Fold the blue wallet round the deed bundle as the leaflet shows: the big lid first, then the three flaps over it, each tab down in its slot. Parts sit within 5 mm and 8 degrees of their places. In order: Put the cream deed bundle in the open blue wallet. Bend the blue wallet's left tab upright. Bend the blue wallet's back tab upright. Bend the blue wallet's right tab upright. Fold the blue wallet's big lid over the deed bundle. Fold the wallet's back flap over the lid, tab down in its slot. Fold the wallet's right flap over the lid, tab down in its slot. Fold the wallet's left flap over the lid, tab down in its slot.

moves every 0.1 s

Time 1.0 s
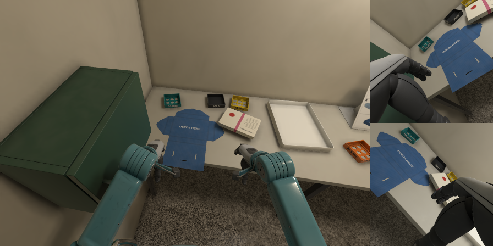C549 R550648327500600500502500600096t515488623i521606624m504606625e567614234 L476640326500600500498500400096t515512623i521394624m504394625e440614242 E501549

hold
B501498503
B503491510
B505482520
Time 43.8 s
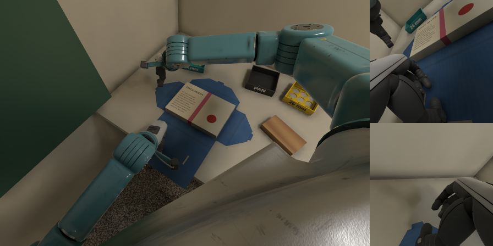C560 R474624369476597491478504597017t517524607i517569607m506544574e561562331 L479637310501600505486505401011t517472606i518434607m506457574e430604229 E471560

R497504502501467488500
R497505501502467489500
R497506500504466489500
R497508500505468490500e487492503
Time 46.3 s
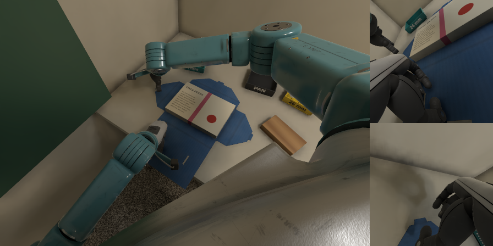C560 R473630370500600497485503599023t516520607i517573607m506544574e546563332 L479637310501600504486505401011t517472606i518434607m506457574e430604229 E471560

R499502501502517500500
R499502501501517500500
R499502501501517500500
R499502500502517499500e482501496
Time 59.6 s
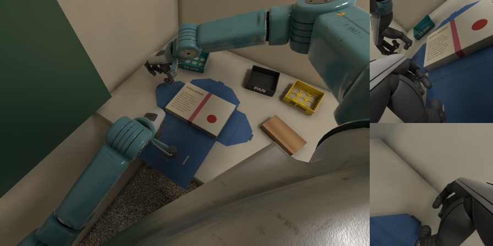C560 R476622368496600502417496556024t517520607i517574607m506544574e564550334 L479625314501600504486505401012t517472607i517434608m506457574e430602235 E471560

hold
hold
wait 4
R500500499
hold
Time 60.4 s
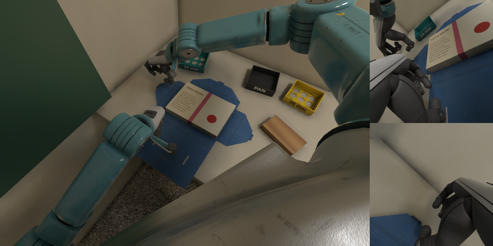C560 R476622368496600502417496556024t517520607i517574607m506544574e564550334 L479624314501600504486505401011t517472607i517434608m506457574e430601236 E471560

L500500500
hold
B500500499
B494495491
B483486475
R503499500 B472476458
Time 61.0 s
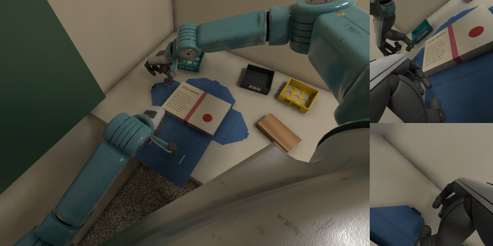C560 R477622367497600502417496556024t517520607i517574607m506544574e566550334 L479624314501600504486504401011t517472607i517434608m506457574e432601235 E471560

B464470446
B461469443
B464471447
B472477458
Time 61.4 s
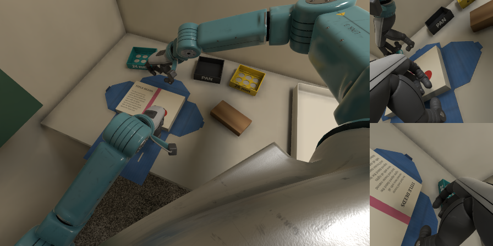C560 R476622368496600502417495556024t517520607i517574607m506544574e564550334 L479624315501600504486505401011t517472607i517434608m506457574e430601236 E471560

B483487475
hold
hold
hold
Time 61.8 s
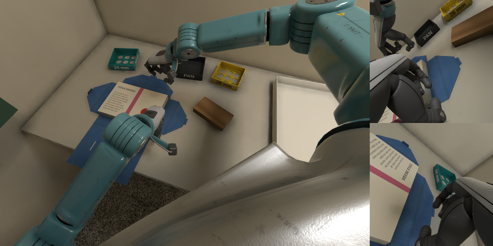C560 R477622368496600502417495556024t517520607i517574607m506544574e565550334 L479624315501600504486505401011t517472607i517434608m506457574e431601236 E471560

hold
hold
hold
hold
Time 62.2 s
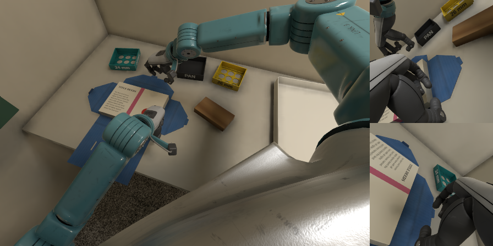C560 R476622368496600502417496556024t517520607i517574607m506544574e564550334 L479624314501600504486505401011t517472607i517434608m506457574e430601236 E471560

hold
R495500509500496500500 L490500496500498500500
R489502520500491500500 L479501493500495500500
R484506528500489500500 L472505490500494500500
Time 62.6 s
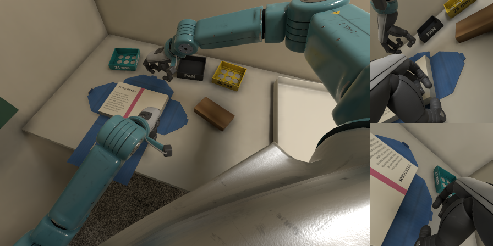C560 R474622372496600502414496551024t517520607i517574607m506544574e560549335 L474624313501600505489505401011t517472607i517434608m506457574e428602233 E471560

R484511532500489500500 L469511489500494500500
R485516529500490500500 L471516490500494500500
R488521523501492500500 L476519491500495500500
R493523515501494500500 L484521494500497501500
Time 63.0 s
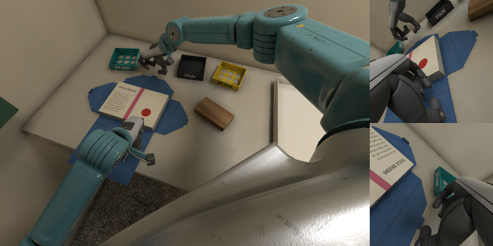C560 R468629384496600501408496538024t517520607i517574607m506544574e545557333 L462630309501600505498505400011t517472607i517434608m506457574e422603224 E471560

R497523508501496500500 L492521497500498501500
R499518504501498500500 L497517498
R500513501 L499511499
R500509501 L500506500
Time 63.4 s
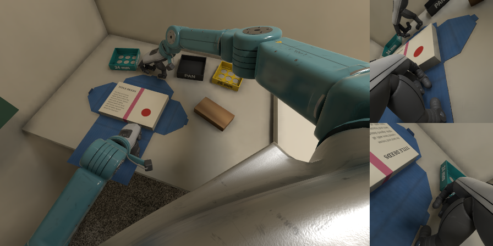C560 R467636386496600501406496534024t517520607i517574607m506544574e536564330 L460637308500600505500505400011t517472606i517434608m506457574e421604221 E471560

R501507501 L500505500
hold
Li500501500
hold
Rt499500501 Lt501500501
hold
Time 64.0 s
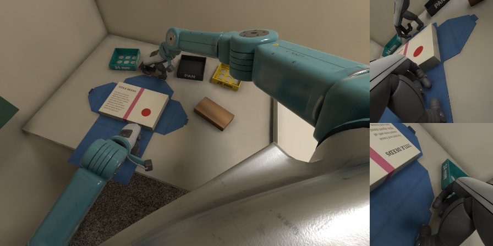C560 R467637386496600501406496535023t517520606i517574607m506544574e535564329 L460637308500600505500505400011t517472606i517434608m506457574e421604221 E471560

R500503501
R499503501t499503501i500497500
Rt500505500i500495500 Lt501500502
Ri500495500
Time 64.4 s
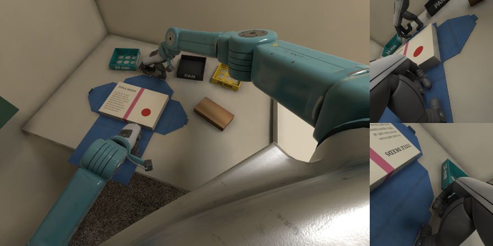C560 R467637386496600501406496535020t517522606i517570607m506544574e534564329 L460637308500600505500505400011t517472606i517434608m506457574e421604221 E471560

R500503501i500495500 Li500501499
Ri500495500
Rt500502501i500495500
Rt500498501i501495500 Li500500501
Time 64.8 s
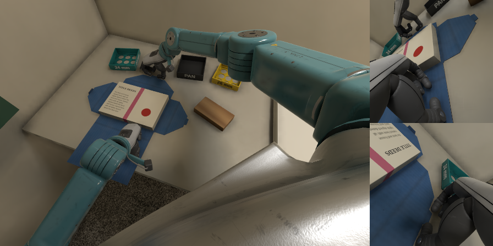C560 R467638386496600501406496535015t517524606i518564608m506544574e534564329 L460637308500600505500505400010t517471606i518435607m506457574e421604221 E471560

Ri501495500
Ri501495500
Ri500498500
Rt500502500i500499499
Rt500505500i500497498m500500497 Lt502501502
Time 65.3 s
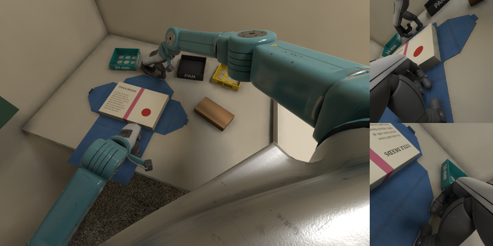C560 R466637386496600501406496535015t517523606i518561608m506544574e534564329 L460637308500600505500505400011t517471606i518435608m506457574e421604221 E471560

Rt501505499i501496497 Li500499499
R500502500t500504499m500500497
R500502500i501494497m500500497
R500501500t500502499m500500497
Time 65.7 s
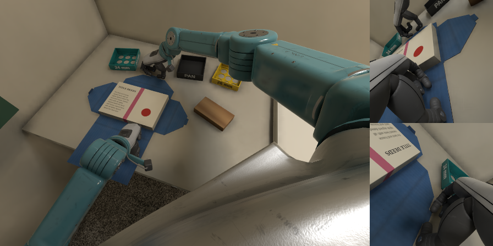C560 R467637386496600501406496535013t517526606i518563608m507544570e535564329 L460637308500600505500505400011t518472606i518434607m506457574e421604221 E471560

Rm500500497 Li500500501
R499500500 Lt501501503
R499499500501500499500m500500497
R499496500507500497500t500501499i501494498m500500497 L501505500
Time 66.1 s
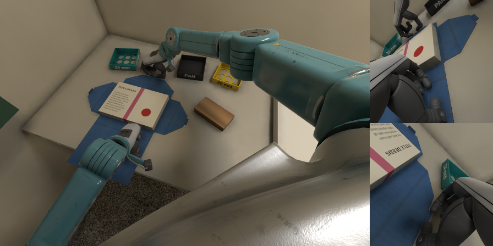C560 R467637386497600502406496534013t517526607i518563608m507544567e535564329 L460637308500600505500505400012t518472607i518434608m506457574e421604221 E471560

R499492499512500496500t500502499i501494497m500500497
R499487497515501495500t500500499i501495498m500501498e517471513 Lt501501502
R500485494516501494500t500501499
R499482490515500494500
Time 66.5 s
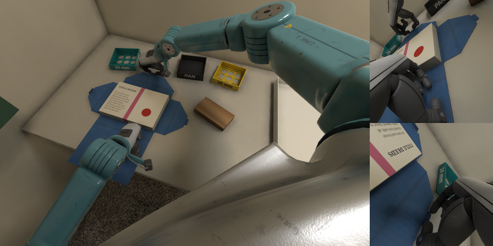C560 R467632386505597523406496534011t517527605i518559607m507545564e542553334 L460637308500600505500505400012t518472607i518434608m506457574e421604221 E471560

R498480489515500495500t501504499i501496498
R496482490516501495500t500499501i499501501m500499502e507492502
R496486492517501494500t500501502i499502502m500497509 Lt501500501
R496490495513501496500t499495501i498513501
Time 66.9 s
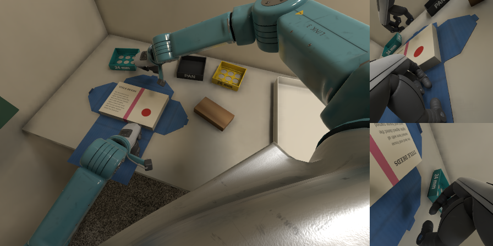C560 R466624382513588545406496534008t517528606i518558607m507543567e545549335 L460637308500600505500505400012t517472607i518434608m506457574e421604221 E471560

R498496498t499495500i498513500m500500506
Rt500495500m500501504
hold
hold
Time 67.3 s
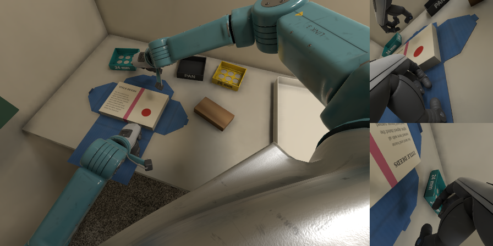C560 R465623381514586549406496534020t517523606i517571607m507543574e545550335 L460637308500600505500505400011t517472606i518434608m506457574e421604221 E471560

Rt500501500i500499500
R499501503497510500500t500502500m500501500
R499500505492523501500t500501500i500499500
R499500505489531503500t500501500i500499500
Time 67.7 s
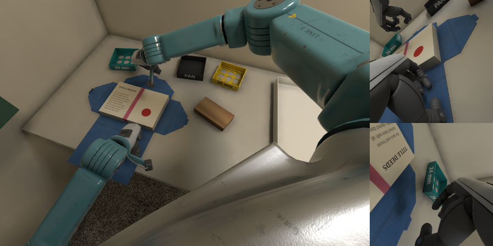C560 R466623382523590538416498554018t517524606i517570607m507544574e541550335 L460637308500600505500505400011t517472606i518434608m506457574e421604221 E471560

R500501505489533504500t500499500e476503495
R501501505490533505500t500501500i500499500e477503494
R501501505490532507500t499500500e479504494
R501502504491532508500t500501500
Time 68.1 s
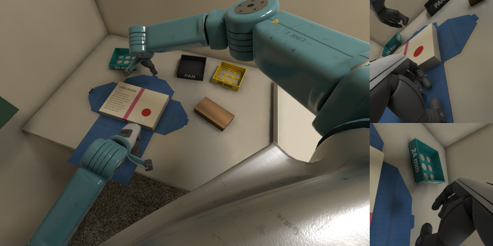C560 R466623383526596511452503588017t517524606i517569607m507544574e531552332 L460637308500600505500505400011t517472606i518434608m506457574e421604221 E471560

R502503503493533508500
R502504502494533509500
R502504502495532510500
R503505502496532511500
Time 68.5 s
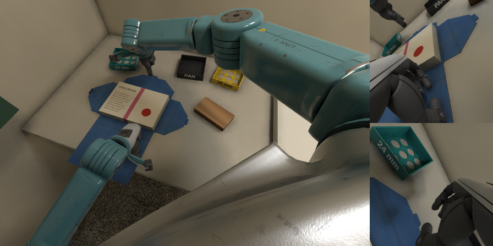C560 R467625383512599492499509600017t517524606i517569607m507544574e524555329 L460637308500600505500505400011t517472606i518434608m506457574e421604221 E471560

R503507502498533511500
R503512501499527509500
R502516500500519506500
R501513500500510503500
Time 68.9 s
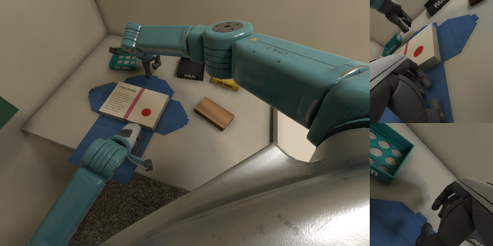C560 R467630383497599488533512594017t517524606i517569607m507544574e520559326 L460637308500600505500505400011t517472606i518434608m506457574e421604221 E471560

R500506500
R500501501
R500501501500500500500
Lt502500501
Rt500499500i500502500
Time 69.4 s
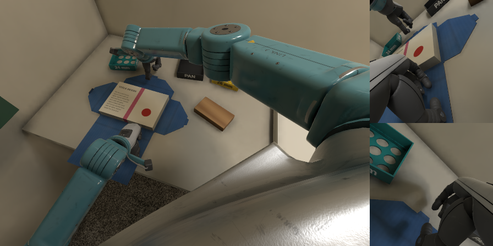C560 R467631383496599488534512593017t517524606i517569607m507544574e519560325 L460637308500600505500505400011t517472606i518434608m506457574e421604221 E471560

R500500501501495500500t500496500i500504500e506496505
R500499501501488500500
R500498501501484500500
R499499501501482500500
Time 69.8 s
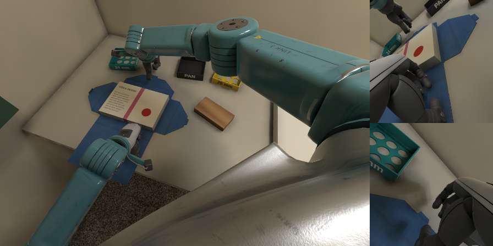C560 R467630383498599490520511597023t517521606i517573607m507544574e524558328 L460637308500600505500505400011t517472606i518434608m506457574e421604221 E471560

R499500502502482500500 Lt502499501i500501500
R500500502502483500500 Lt501499501
R500500501502483500500
R500500501502483500500 Li499500499
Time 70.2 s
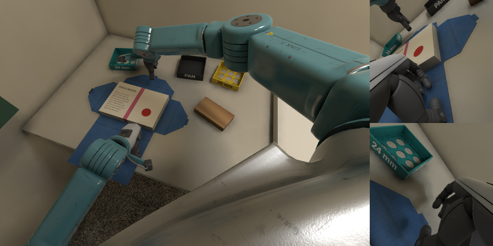C560 R467630384500600492494508600023t517521606i517573607m507544574e531558330 L460637308500600505500505400011t517472606i518435608m506457574e421604221 E471560

R500501502501483500500
R500501502501483501500
R500501502502483501500
R500501501502483501500
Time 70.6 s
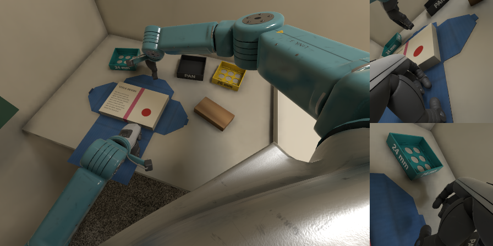C560 R467630384501600496468505595023t517521606i517573607m507544574e537558332 L460637308500600505500505400011t517472606i517434607m506457574e421604221 E471560

R500502501501483501500e509497503 Li500500501
R500502502501483501500
R500501503501483501500
R501502502501483501500
